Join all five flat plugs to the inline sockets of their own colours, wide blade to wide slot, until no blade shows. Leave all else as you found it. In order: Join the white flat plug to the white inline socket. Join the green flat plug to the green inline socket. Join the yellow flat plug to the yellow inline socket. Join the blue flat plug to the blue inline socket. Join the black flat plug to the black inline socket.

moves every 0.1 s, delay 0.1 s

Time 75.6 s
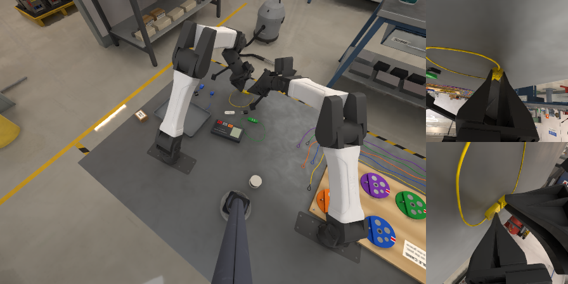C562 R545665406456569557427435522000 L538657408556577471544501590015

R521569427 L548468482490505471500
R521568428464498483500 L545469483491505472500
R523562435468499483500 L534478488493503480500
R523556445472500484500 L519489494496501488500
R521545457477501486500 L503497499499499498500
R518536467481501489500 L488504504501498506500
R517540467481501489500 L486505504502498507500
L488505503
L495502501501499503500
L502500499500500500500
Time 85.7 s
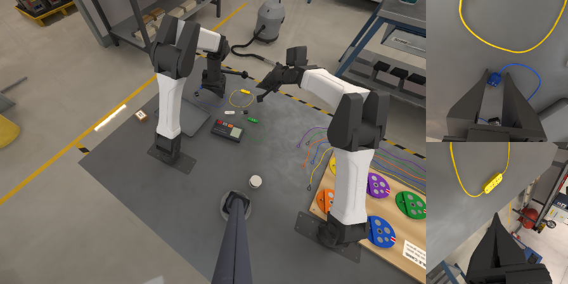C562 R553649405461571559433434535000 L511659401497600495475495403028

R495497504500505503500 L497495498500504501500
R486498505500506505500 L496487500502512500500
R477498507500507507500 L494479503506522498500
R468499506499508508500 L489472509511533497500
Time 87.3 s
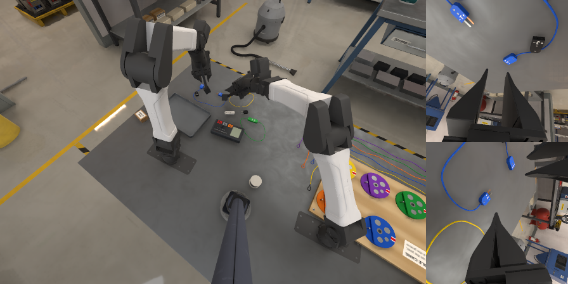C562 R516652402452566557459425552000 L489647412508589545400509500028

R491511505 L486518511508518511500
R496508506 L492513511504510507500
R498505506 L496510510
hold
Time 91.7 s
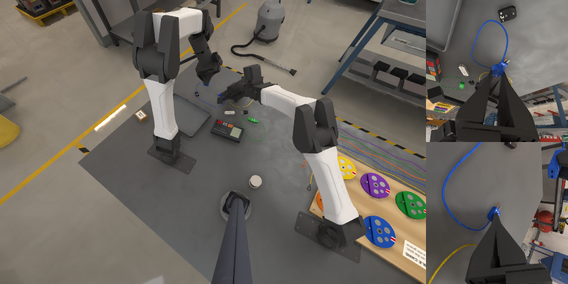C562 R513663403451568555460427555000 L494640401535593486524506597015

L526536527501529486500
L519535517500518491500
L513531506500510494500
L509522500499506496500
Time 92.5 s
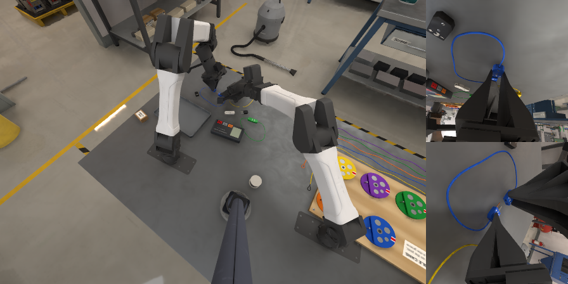C562 R513663403451568555460427555000 L502656407540586468558503581015

L503501501
hold
L503500500501500498500
L504500499501499498500
L504500498
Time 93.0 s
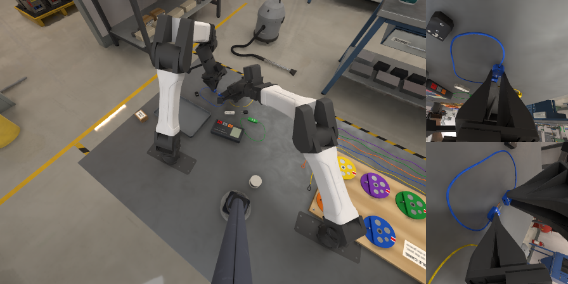C562 R513663403451568555460426555000 L502656407540586468559503581015

L504499498
hold
L503499500
hold
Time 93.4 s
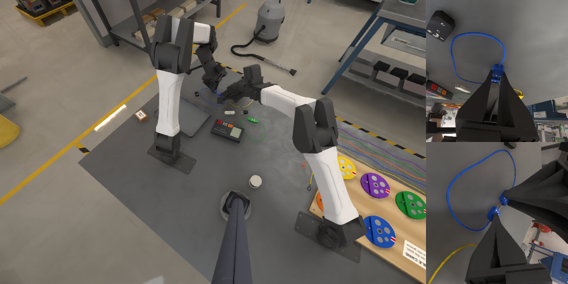C562 R513663404451568555460426555000 L503657406540586469559502581015

hold
L503500500499499499500
L504502498
L504503498
L504503498498498499500
L506501497
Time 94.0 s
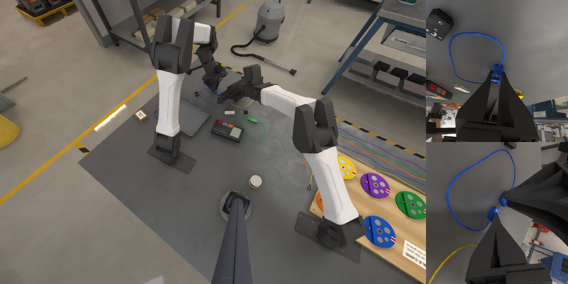C562 R513663404451568555460426554000 L503657406540586468558502581015

L509500496497499497500
L511499495497499496500
L513499496497499494500
L514498497498499493500
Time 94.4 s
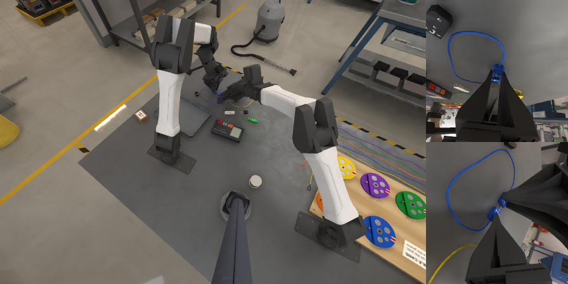C562 R513663404451568555460426554000 L504657406540586468558503581015

L516498497
L516498497498499492500
L515498497
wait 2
R538578443469501475500 L513497494496499494500
R546592430463500470500 L512496490495499494500
R548597424461500468500 L518493484492499491500
R549598422460500468500 L525490478490498488500
R547592424 L533487473487498484500
R545588427463500470500 L538484467484497481500
R543586428 L541482465483496480500
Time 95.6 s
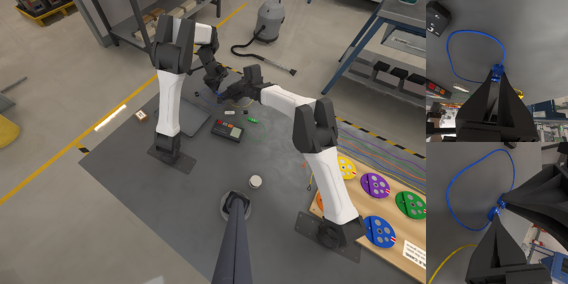C562 R513666403452569554459428556000 L505657405541586468558503581015

R542585429464499471500 L542481463481496479500
R542585430465499471500 L543479462480495478500
R541584431 L544478462480495477500
L541477464
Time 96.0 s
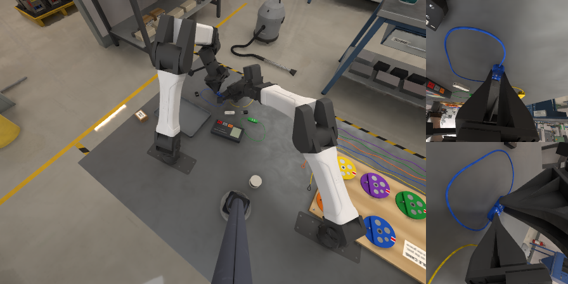C562 R513666403452570553459429556000 L507657404542585467559503581015

R541583432466500472500 L539478466481495479500
R539577438468500474500 L528485475486497485500
R536569446472500477500 L515493486492498492500
R530557456476500481500 L502499499499499499500
R525546466481501484500 L491503510505500506500
R524548466481501485500 L489504512506500507500
R524551466
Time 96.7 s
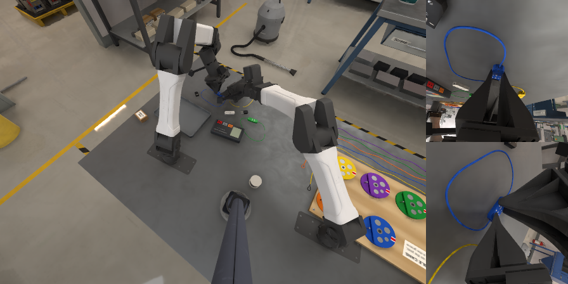C562 R513664403451568554460427556000 L506657404541585468558503581015

L496502506503500503500
L501500500500500500500
L502500499
L502500499
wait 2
R516538476485501488500 L500500500500500500511
R509520488492501493500
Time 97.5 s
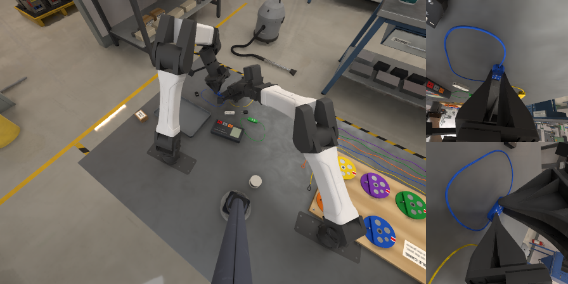C562 R513663404451567555460426554000 L506657404540586468558503581015

R504505497497501497500 L499500500
R500493502501501500500
R500488501501501500500 L499494501
R501483499 L499488501
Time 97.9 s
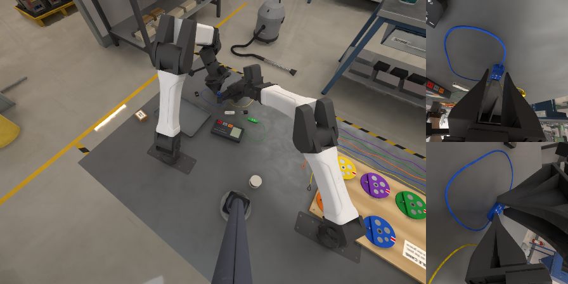C562 R512661404450566556461425554000 L506657404541586468558503581026

R504477495 L496480502501501500500
R506474492500500499500 L493476502
R507481492 L492479500
R505489494
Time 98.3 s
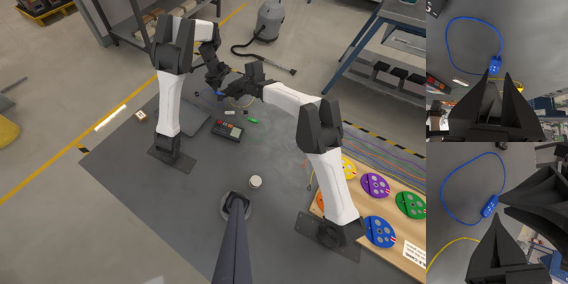C562 R513655403450565557462424553000 L506652406541586470558501582026

L495493497
hold
R502499498500499499500 L498498500500500501500
R506495500503499497500 L500499504502496502500
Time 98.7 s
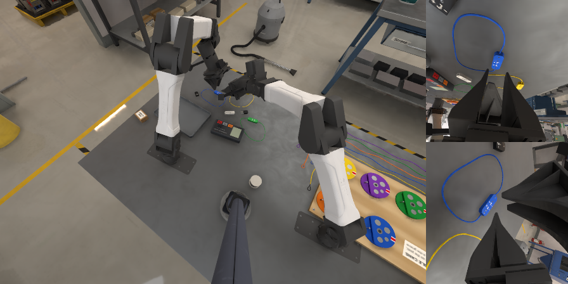C562 R514653402450566557462425553000 L505650406541586469558502581026

R513492501505499495500 L502501507504492504503
R528487495505499492500 L508501504505486505500
R545484489504499489500 L515502499506482506500
R560479481503500487500 L521501492507479506500
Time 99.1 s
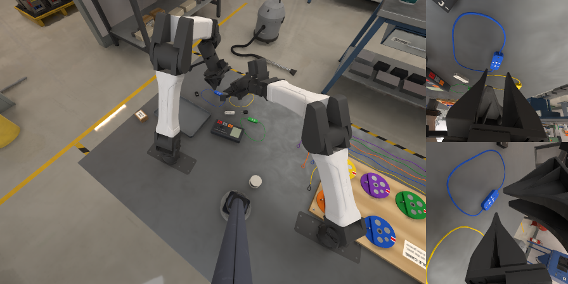C562 R518652401452567557459425552000 L506651405540587472554502584029

R569476476502500485500 L525500487507477506500
R574476472502500484500 L527498485507476505500
R577476470502499483500 L529498485507475503500
R579479467501499481500 L530497484507474501500
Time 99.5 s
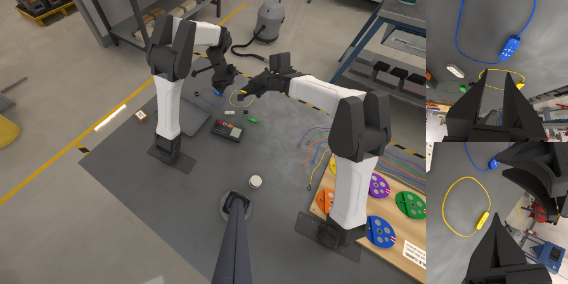C562 R538644395461570560451429551000 L513651398539590482540501592029

R579482464500498481500 L530497484507473499500
R579486461499498480500 L530496484506473497500
R579491458497497480500 L531495484506472495500
R579492456496497480500 L533495484505472492500
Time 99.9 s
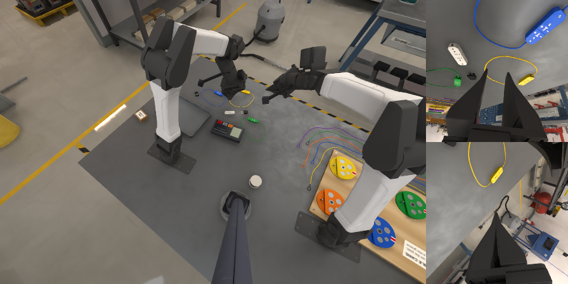C562 R561637386474574562441437550000 L521651390541591494521497598029

R578493455495496481500 L533495483504472490500
R579493455494496481500 L533496482502474489500
R580494456494496480500 L532498481501476489500
R580499457493496479500 L528500482500481491500
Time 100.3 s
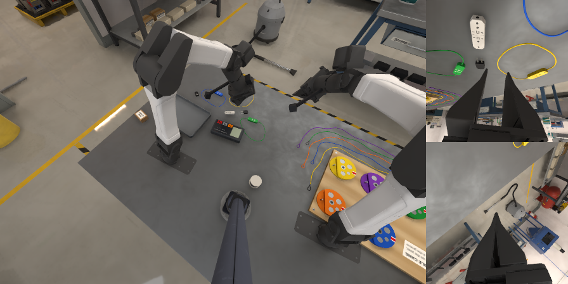C562 R585633376486578561432448552000 L529650382547588505500495600029

R578504457492496478500 L522503484499487494500
R570511458491497479500 L517506491499492497500
R560514460491498482500 L512508497499495499500
R544513468492498487500 L508508501499497500500
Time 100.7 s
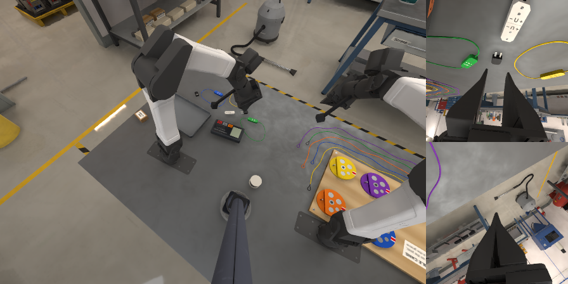C562 R608633365501583556424464554000 L535651376550586508489497599029

R529509478494499492500 L504507502
R516505487 L503503503
hold
hold
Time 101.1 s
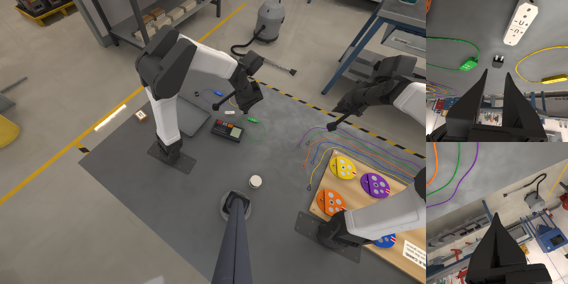C562 R617636359508585552422473556000 L536654376549587508488498599029

hold
L505504501500500501500
L507508501499501502500
L508512500498501502500
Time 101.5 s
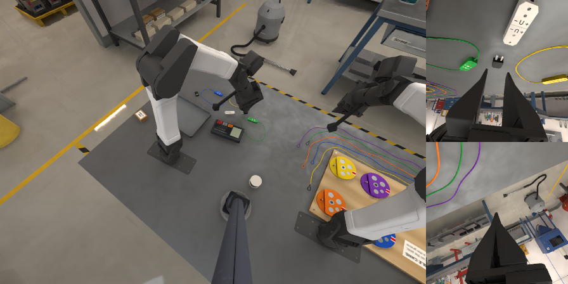C562 R617636359508585552421473556000 L537654376549587507488498599029

L505513500498501503500
L503511500
L502508501499500502500
L502505501499500501500
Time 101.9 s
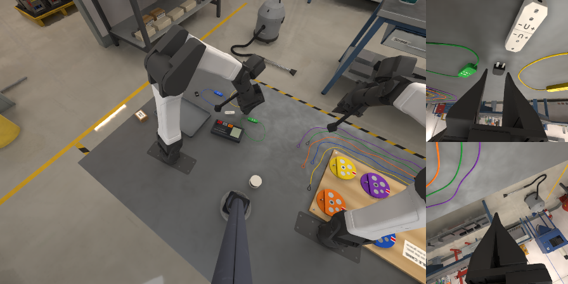C562 R617636359508585552421473556000 L538658376547588505490500599029

hold
L501501501
L500500501500500500471
hold
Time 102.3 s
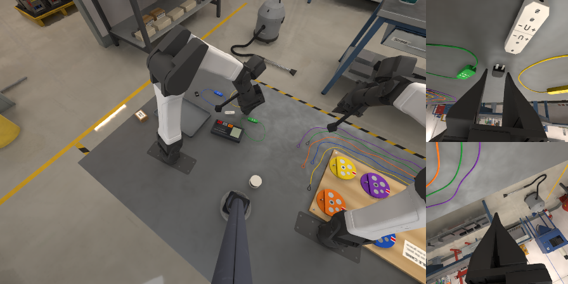C562 R617636359508585552421473556000 L538659376546588504490501599027

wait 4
L497499497499501501500
L496497494498502503500
L502491493498505502500
L512485491498508501500
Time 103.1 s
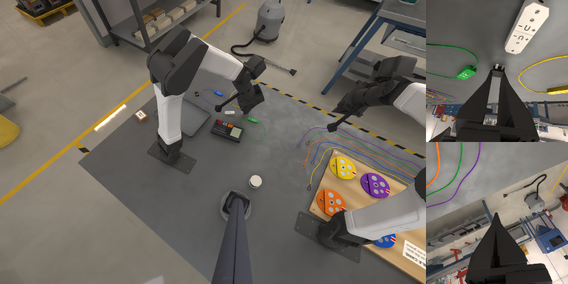C562 R617636359508585552421473556000 L538658376546589504490501599015

L531485487499514499500
L549490481499519499500
L562496475499523499500
L567500473499524498500
